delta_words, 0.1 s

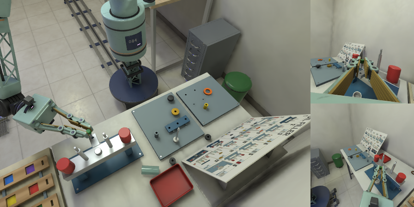R -251 584 276, 94 0 -34, -34 0 -94, 14. Base. Camera 764, 0 83 56, 100 0 0

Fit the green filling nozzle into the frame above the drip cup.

R left 1 down 5 close 6
